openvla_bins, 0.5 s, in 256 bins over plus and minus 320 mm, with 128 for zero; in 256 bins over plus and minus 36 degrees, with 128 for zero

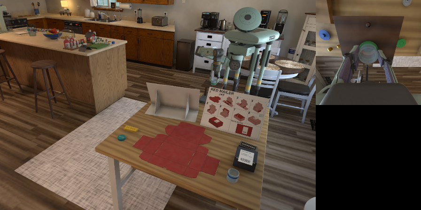R 501 -224 1939, -2 88 48, -89 -23 39, 48. Base. Camera 927, 2 -88 -48

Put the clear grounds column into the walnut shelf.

128 132 130 128 128 128 84 128 128 128
